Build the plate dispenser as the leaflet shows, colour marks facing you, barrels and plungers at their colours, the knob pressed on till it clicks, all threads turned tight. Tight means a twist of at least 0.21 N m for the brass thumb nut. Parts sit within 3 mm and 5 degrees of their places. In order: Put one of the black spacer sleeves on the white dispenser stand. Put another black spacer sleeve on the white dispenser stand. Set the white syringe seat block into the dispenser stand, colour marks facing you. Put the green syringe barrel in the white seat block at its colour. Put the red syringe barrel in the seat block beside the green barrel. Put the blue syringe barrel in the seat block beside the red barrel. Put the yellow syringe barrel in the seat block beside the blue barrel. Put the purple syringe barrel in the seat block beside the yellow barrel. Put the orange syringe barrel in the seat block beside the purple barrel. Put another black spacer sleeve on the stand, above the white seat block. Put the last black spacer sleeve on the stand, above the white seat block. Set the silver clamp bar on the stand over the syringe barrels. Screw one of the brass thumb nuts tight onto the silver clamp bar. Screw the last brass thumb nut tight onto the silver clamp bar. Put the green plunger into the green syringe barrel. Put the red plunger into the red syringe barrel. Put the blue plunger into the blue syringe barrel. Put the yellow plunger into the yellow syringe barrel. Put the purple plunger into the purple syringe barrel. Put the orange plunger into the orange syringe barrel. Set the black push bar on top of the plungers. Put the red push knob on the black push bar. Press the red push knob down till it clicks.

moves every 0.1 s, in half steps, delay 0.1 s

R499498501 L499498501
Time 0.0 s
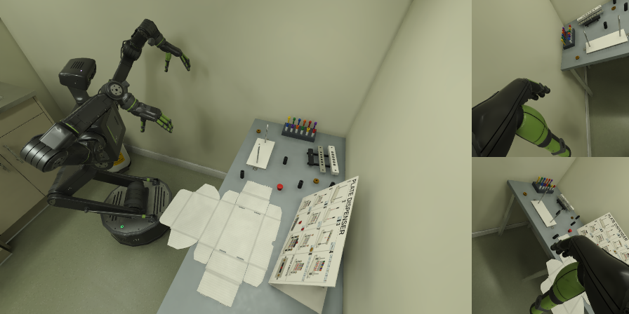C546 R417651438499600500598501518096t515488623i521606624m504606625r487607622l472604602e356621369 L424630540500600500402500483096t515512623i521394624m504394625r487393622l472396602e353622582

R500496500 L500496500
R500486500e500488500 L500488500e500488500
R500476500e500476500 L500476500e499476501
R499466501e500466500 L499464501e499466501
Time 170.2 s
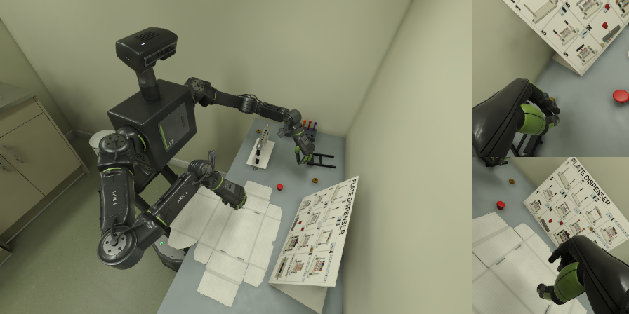C546 R501680364499600500599501489027t515517624i515576625m506543574r490540566l479539559e431639305 L582694432500600499431501572000t515460625i524449626m506449626r490460566l479461559e518663507

L510506495500504500500t500501499i500496500m500497499
L525518487500508500500t500512500i501488501m500486500
L547534478500514500500t500519501i501482501m500485500
L564544471500520500500t500518501i500485500m500482501
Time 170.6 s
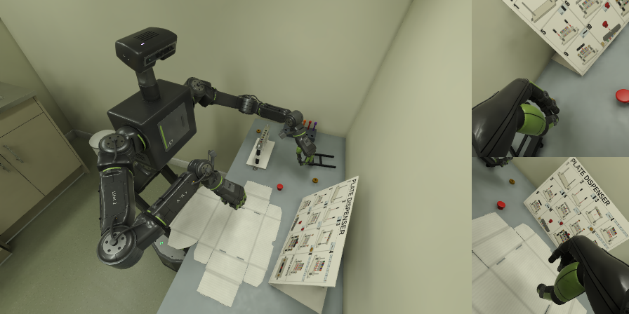C546 R501680364499600500599501489027t515517624i515576625m506543574r490540566l479539559e431639305 L589699429500600499435500576014t515468624i524439626m507439625r490460566l479461559e521663500

L566544471500522500500i500489499m500489500r500500501
L562542473500520497500
L550534478500516497500i500497500
L536524484500512497500
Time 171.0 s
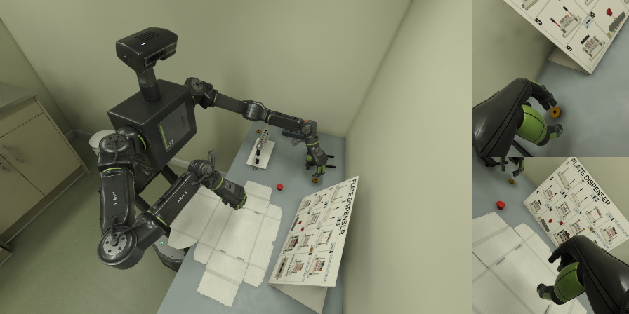C546 R501680364499600500599501489027t515517624i515576625m506543574r490540566l479539559e431639305 L601708424500600500446500584035t515479625i524429625m507428625r490460566l479461559e526660481

L521512492500506497500
L506504497
hold
L497498500500500500500
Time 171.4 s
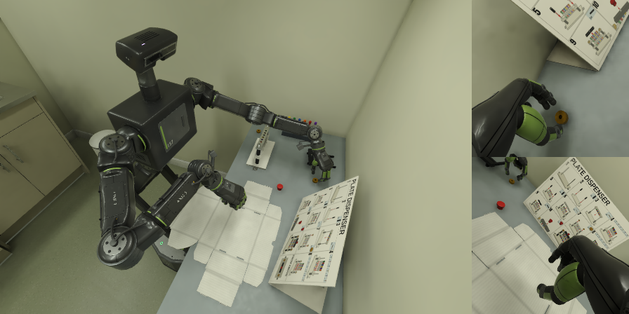C546 R501680364499600500599501489027t515517624i515576625m506543574r490540566l479539559e431639305 L606711422500600499450501587036t515479625i524428625m507428625r490460566l479461559e527657475

L499498501
hold
hold
hold
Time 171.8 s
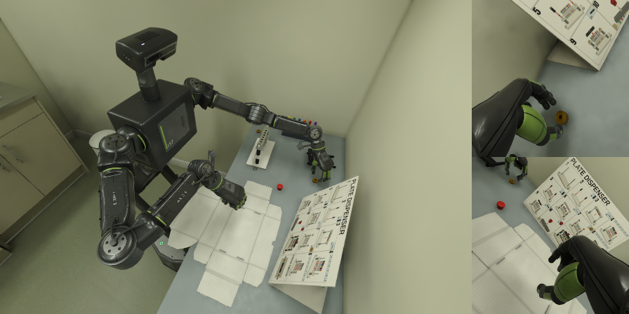C546 R501680364499600500599501489027t515517624i515576625m506543574r490540566l479539559e431639305 L606711422500600499450501587036t515479625i524428625m507428625r490460566l479461559e527657475

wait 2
L497496503
hold
L496496502
hold
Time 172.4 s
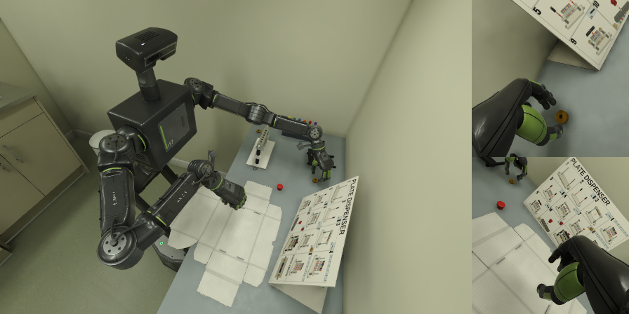C546 R501680364499600500599501489027t515517624i515576625m506543574r490540566l479539559e431639305 L606711422500600499450501587036t515479625i524428625m507428625r490460566l479461559e527657475

L496500502
L496510499
L493518496
L494526497500502500500
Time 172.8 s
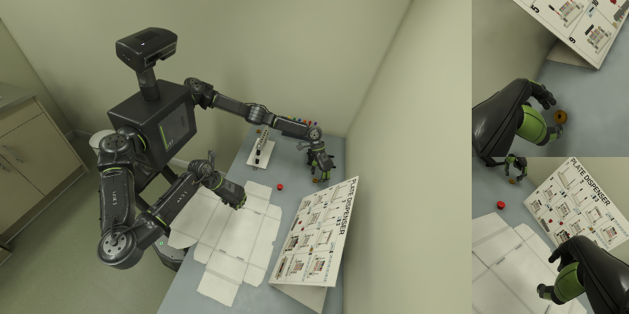C546 R501680364499600500599501489027t515517624i515576625m506543574r490540566l479539559e431639305 L605713422500600499450501587036t515479625i524428625m507428625r490460566l479461559e527658474

L497526500t500493500i500505500m500505500
L497518500
L496510502t500493500i500505500
Lt500494500i500505500m500505500
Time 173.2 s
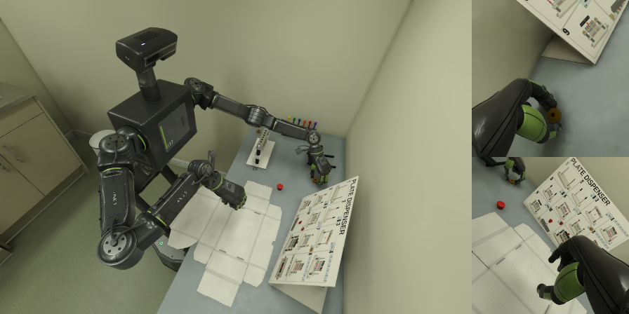C546 R501680364499600500599501489027t515517624i515576625m506543574r490540566l479539559e431639305 L605719422500600499451500587024t515472625i524433625m507433625r490460566l479461559e527658471

Lt500495500i500505500m500505500
Lt500500499i500505500m500502500
Lt500495498i499502499r500500499
Lt501488496i499504498m499504498r500500497l500500498
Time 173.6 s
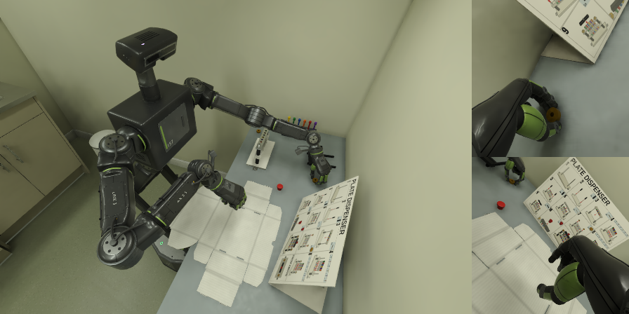C546 R501680364499600500599501489027t515517624i515576625m506543574r490540566l479539559e431639305 L605719422500600499451501587022t515473625i524436626m507435625r490460566l479461559e527658471

L496492502t502482495i499505498m499506497
L492478503500498500500t501487497i499505499m500505498r500500497l501500497
L485464505500496500500r500500497
L470458513500494500500t501490497m500506498l501499498
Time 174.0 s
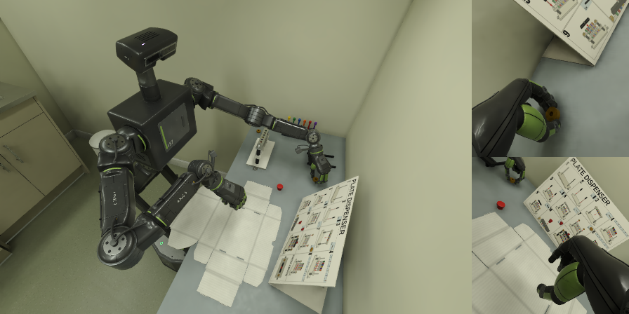C546 R501680364499600500599501489027t515517624i515576625m506543574r490540566l479539559e431639305 L604715422500600500449500586020t515470624i524435625m506434625r491460563l479461557e526660476

L456458519500494500500r500500497l500500498
L445456525500492500500t501488497i499506498l500500498
L432448528500490500500t501486496i499507498m500507497r499500497l500500498e479508589
L420442532500490500500t501484496i499508498m500508497l500499498e477498595
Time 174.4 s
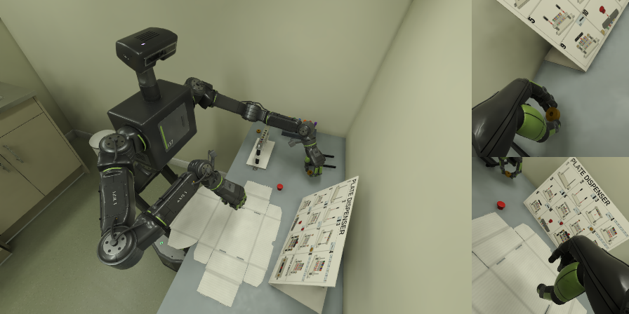C546 R501680364499600500599501489027t515517624i515576625m506543574r490540566l479539559e431639305 L592705427501600500444501583019t515470624i523435625m506434625r491460560l479460554e522664496

L411442536499488501500r500499497l500499498
L407444537499488501500t502484495r500499498l500499498
L407448537499488501500
L406450539500488503500
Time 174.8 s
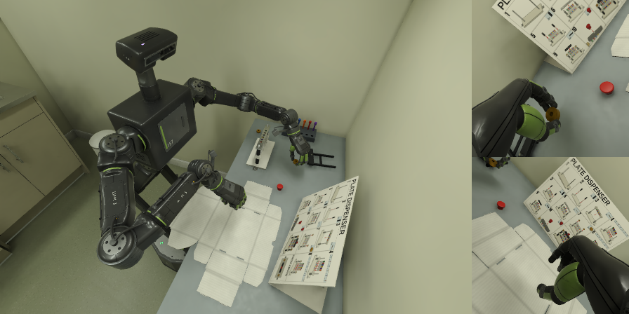C546 R501680364499600500599501489027t515517624i515576625m506543574r490540566l479539559e431639305 L570692437501600499435501576019t515469624i524435625m506434625r490459557l478459552e514662515

L406452539500488503500r500499499l500499499
L403454539500488500500
L403456539500488500500
L404458537500488503500t501485495i499508497r499498499
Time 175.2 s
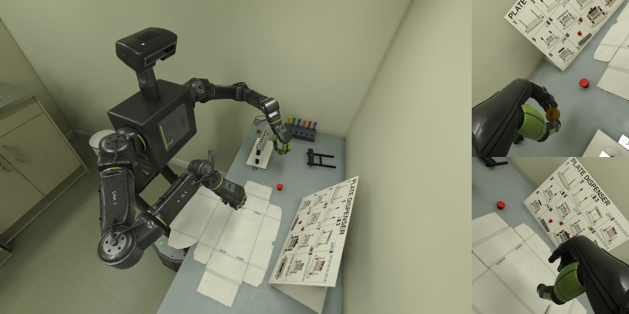C546 R501680364499600500599501489027t515517624i515576625m506543574r490540566l479539559e431639305 L552684444501600499429501571019t515469624i524435626m506434625r490459556l478458551e506653531

L408462536500488503500
L420470532499490501500
L442486523500494500500
L464500513501496501500
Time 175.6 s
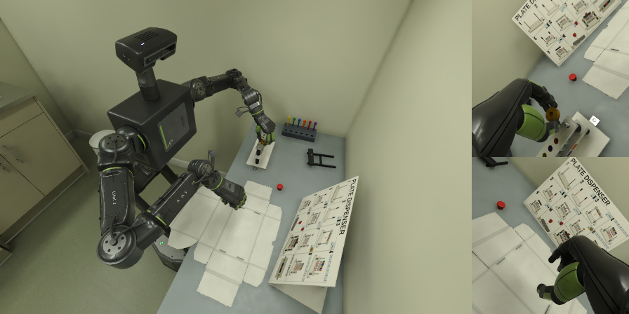C546 R501680364499600500599501489027t515517624i515576625m506543574r490540566l479539559e431639305 L534679451501600500424501565019t515469624i524436625m506434625r490457556l478458551e498640542

L483504507t502487496i499506498
Lt502490497i499505499m500506498
hold
Lt501489497
